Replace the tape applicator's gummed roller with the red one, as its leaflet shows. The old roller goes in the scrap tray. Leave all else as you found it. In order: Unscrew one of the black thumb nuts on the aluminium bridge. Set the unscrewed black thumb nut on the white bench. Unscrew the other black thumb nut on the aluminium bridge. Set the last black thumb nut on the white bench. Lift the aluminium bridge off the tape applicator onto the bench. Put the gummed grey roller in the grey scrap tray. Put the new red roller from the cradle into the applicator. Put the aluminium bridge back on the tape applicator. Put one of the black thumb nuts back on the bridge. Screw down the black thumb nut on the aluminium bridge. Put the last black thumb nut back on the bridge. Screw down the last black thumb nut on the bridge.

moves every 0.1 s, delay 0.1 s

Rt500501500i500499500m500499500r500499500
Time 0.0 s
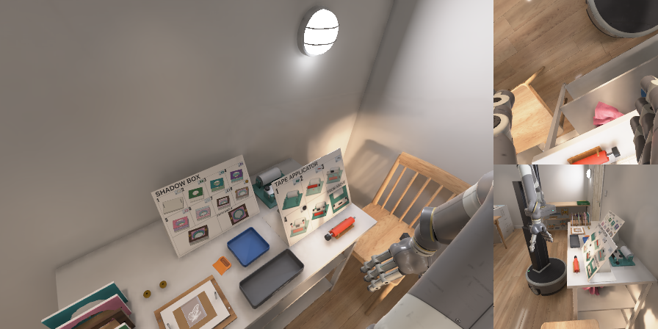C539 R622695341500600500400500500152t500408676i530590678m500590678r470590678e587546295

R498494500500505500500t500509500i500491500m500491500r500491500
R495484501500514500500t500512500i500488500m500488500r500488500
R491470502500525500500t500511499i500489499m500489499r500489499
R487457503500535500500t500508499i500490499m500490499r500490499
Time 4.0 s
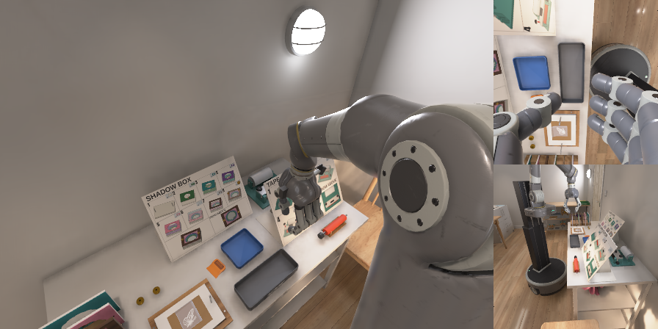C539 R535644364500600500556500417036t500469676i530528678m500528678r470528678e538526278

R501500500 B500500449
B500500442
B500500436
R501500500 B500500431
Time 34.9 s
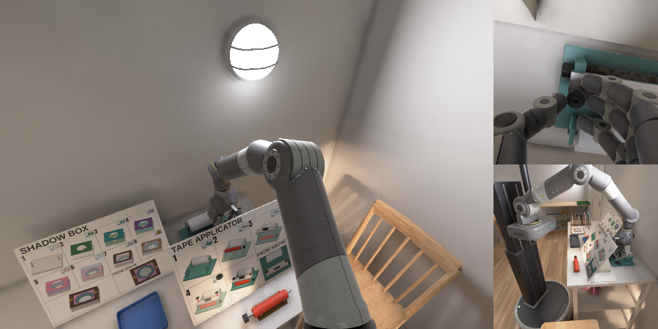C539 R479707408500600499408500461028t500476676i530517675m500527679r470515675e521577343

R500499500500554500500t500496500i500507502r500509502
R500500500500555500500i500505502r500506502
R500500499500555500500m500499499
R500500499500555499500
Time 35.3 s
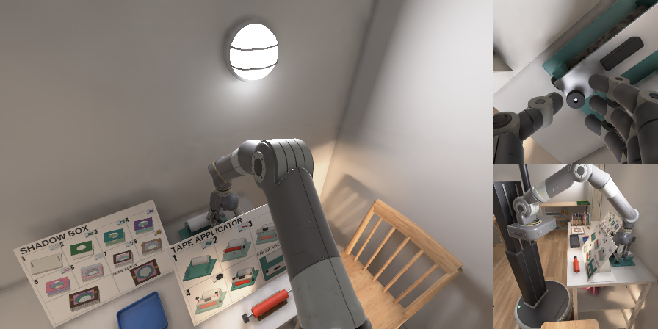C539 R479707408499600499406500533033t500471675i530525677m500528679r470525677e516576341

R500499500500555499500
R500500500500556500500
R500500500500557500500
R500500500500557500500
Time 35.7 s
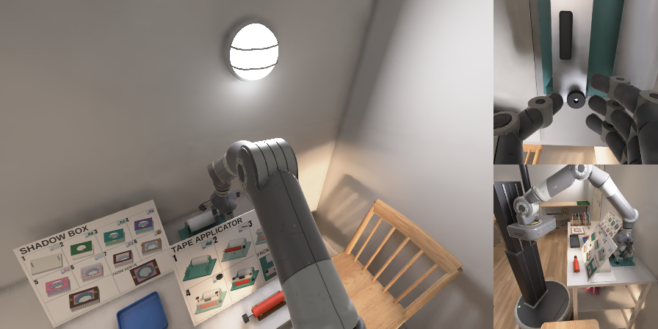C539 R479707408500600500464500593032t500471675i530526678m500527678r470526678e508575338

R499500500500557500500
R500500499500558500500
R500500500500558500500
R500500500500557499500
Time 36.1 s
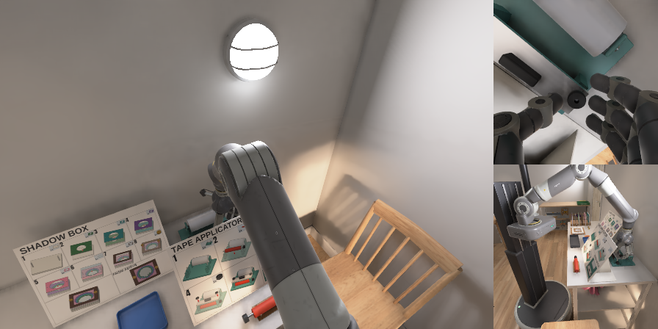C539 R478707408499600500559501581032t500471675i530526678m500527678r470526678e497575334

R500500501500557499500
R499501501501557500500
R500502500501557500500
R500502500500558500500
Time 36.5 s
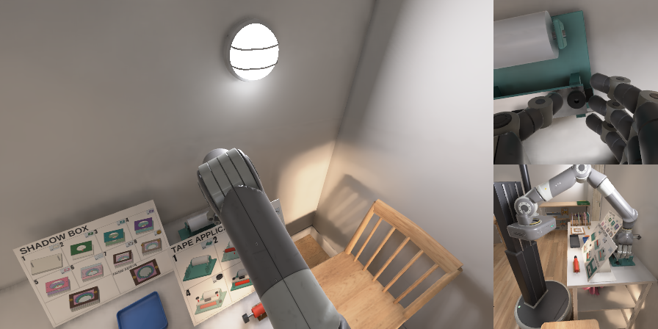C539 R478707408500600500599500516032t500471675i530526678m500527678r470526678e490577331

R500502500500558500500
R501503500500557499500
R501502500500548499500
R500501501500525500500
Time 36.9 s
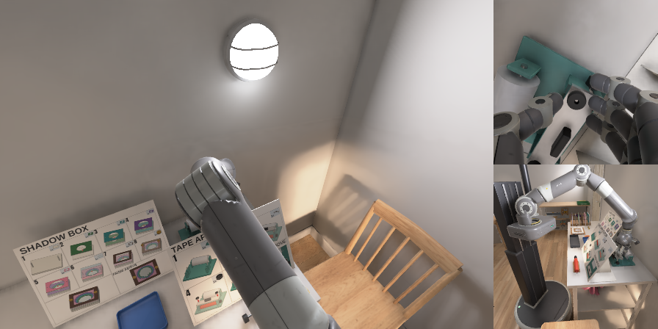C539 R478708408500600500574500433032t500471675i530526678m500527678r470526678e481582327

hold
R501500500500500500500
hold
hold
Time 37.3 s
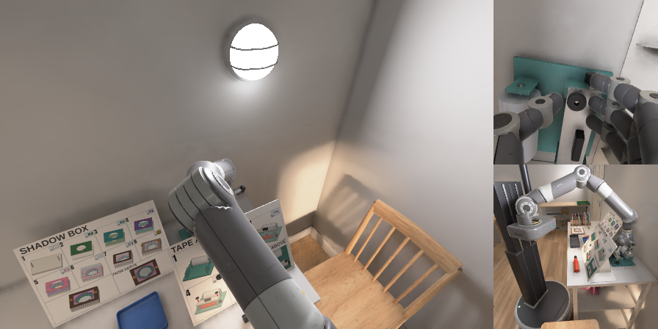C539 R478709408500600500557500418032t500471675i530526678m500527678r470526678e479584326

Rt500506500i500495500m500494500r500495500
Rt500510500m500490500
Ri500495500r500495500
Rt500504500i500495500m500501500r500495500
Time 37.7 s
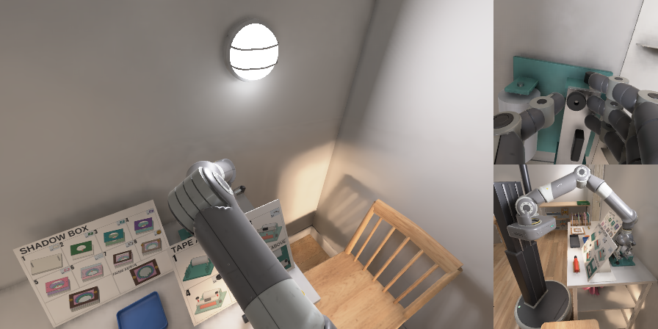C539 R478709408500600500557500418024t500475676i530523678m500523678r470523678e479584326

Rt500498500i500495500r500495500
Rt500505498i500498499m500495498r500498499
Rt500510496i500497498m500491498r500497498
Rt500515495i500496498m500489498r500496498
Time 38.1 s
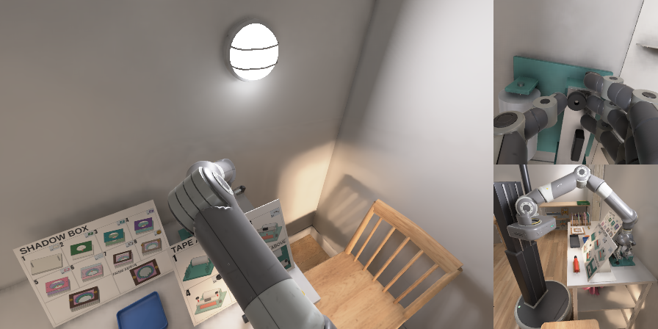C539 R478709408500600500557500418021t500478676i530518677m500522678r470517677e479584326

R500500500500491500500t500514495
R500500499500468500500i500497499m500490497r500497499
R501500499500449500500t500513495i500497499m500488496r500498499
R501500498500443500500m500487496
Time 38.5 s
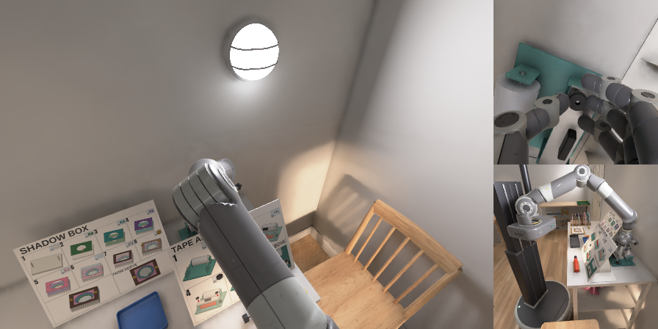C539 R478709409500600500581500441019t500480675i530514676m500523679r470514676e481583327

R501500498500442500500
R501500499500441501500r500499500
R502500499500441501500
R502500499500442500500
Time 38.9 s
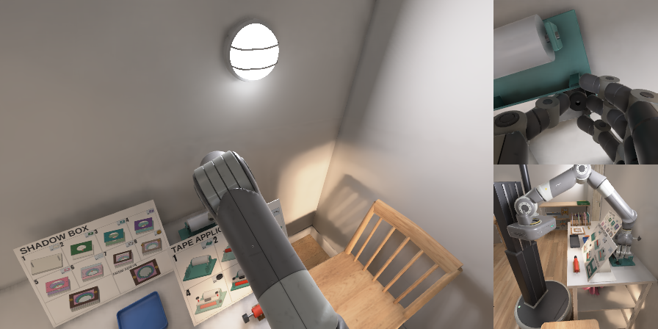C539 R478709408500600501593500537019t500480675i530513675m500523679r470513675e492577332

R501500500500442500500
R501500500499442500500
R501500501499443501500
R501500501500443501500
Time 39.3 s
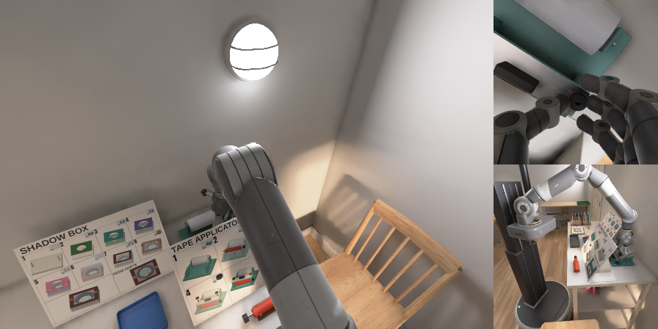C539 R478709408500600500540500592019t500481675i530513675m500523679r470513675e499576335

R501499501500442501500
R500500501500442500500
R500500501500443500500
R500499501500444500500
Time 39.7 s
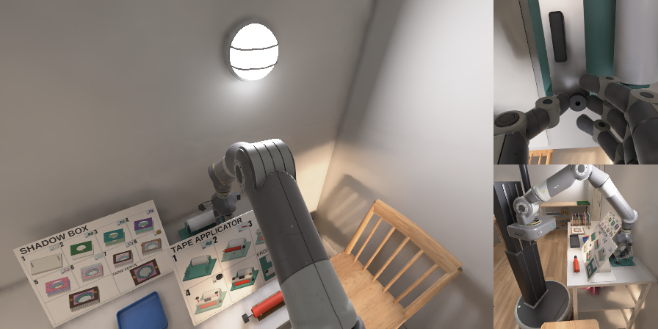C539 R479709408500600500454500589019t500480675i530513675m500523679r470513675e508575339

R499500501499445500500
R499500501499445500500
R498500501500445500500
R498500500500445500500
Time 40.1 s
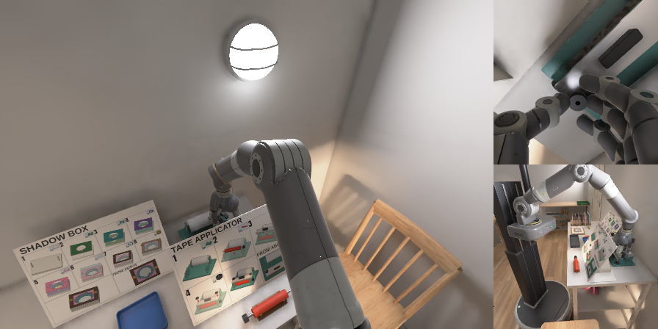C539 R479709408500600500401500513019t500480675i530513675m500523679r470513675e518577342

R498500500500445500500
R498500500499447500500
R498500499499448500500
R498500499500448500500
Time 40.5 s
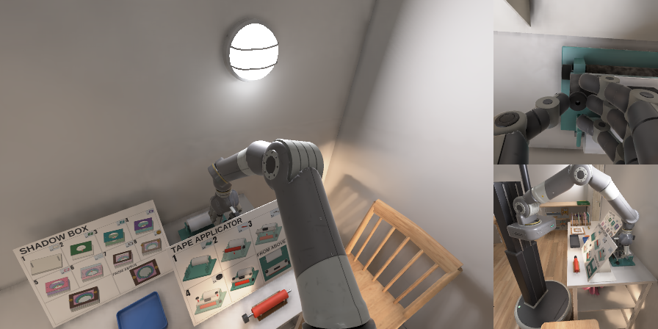C540 R479708409500600500424500435019t500480675i530513675m500523679r470513675e524579345

R498500498500448500500
R498500498500461500500t500511496m500486495
R498500498500483500500
R499500498
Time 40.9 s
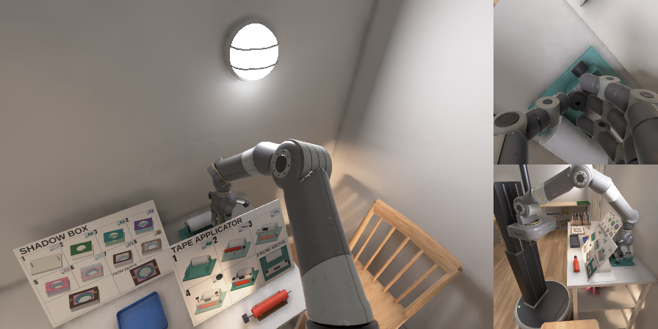C540 R479708409500600500469500405019t500480675i530513675m500523679r470513675e528581346

hold
Rm500487496
Rt500505498m500494498
R499499498t500499500m500500501
R499498498499515500500t500498500i500502500m500502500r500502500e492496497
R500497498500536500500t500498500i500503500m500503500r500503500
R500497499500549500500t500497499i500505500m500504499r500505500
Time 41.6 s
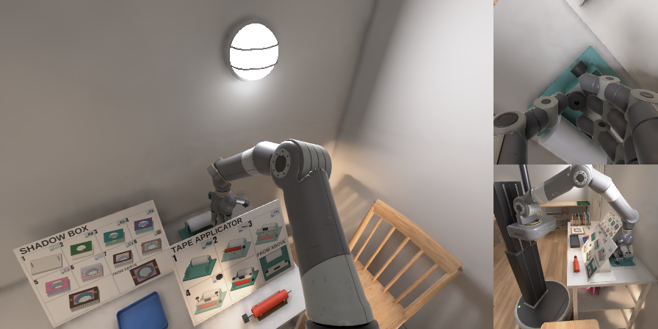C540 R478708408500600500454500411023t500477676i530513675m500524679r470513675e525579345

R500498499500553500500t500495499i500509501m500505499r500509501
R501499500500553500500t500494500i500509502m500501500r500509502
R500499499500554500500t500496500i500508502r500508502
R500499499500555500500m500499500
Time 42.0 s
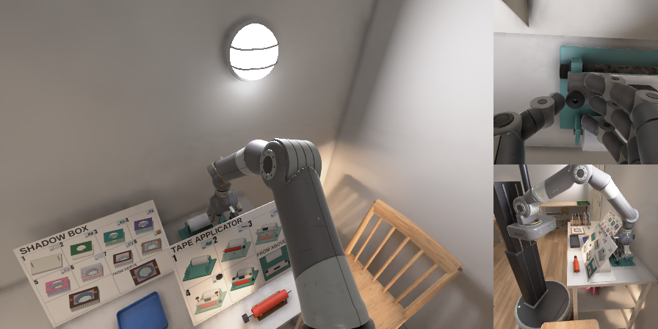C539 R479707408500600500407500462031t500473675i530521676m500528678r470521676e521577343

R501500499500554500500i500503501r500503501
R500500500500554500500
R500500500500555500500
R500499500500555500500i500501500r500501500
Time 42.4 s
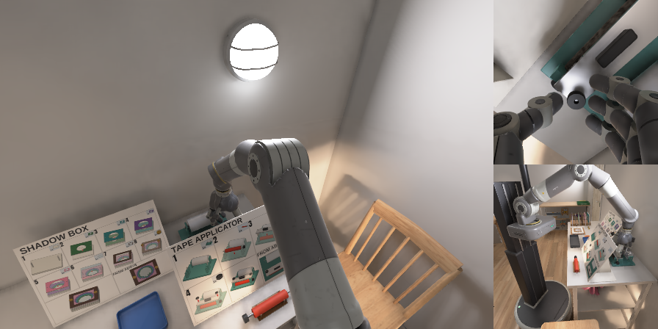C539 R479707408500600500411500545032t500471675i530525678m500527678r470525678e514575340

R500499499500556500500
R500500499500557500500
R499501500500557500500e478501491
R499500500500557500500
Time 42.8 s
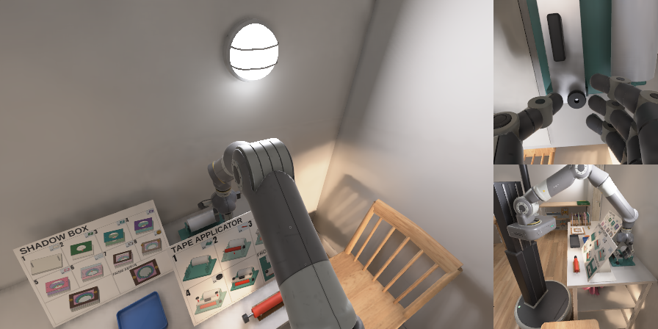C539 R479707408500600500488500599032t500471675i530526678m500527678r470526678e503574336

R500500500500557500500
R500500500500557500500
R500500500500557500500
R499500500500558500500
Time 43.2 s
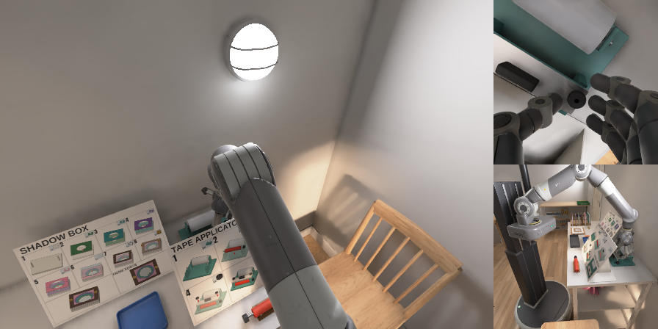C539 R478707408500600500561500579032t500471675i530526678m500527678r470526678e496575334

R500501500500558500500
R500502500500557500500
R500502501500557499500
R500502501500557499500
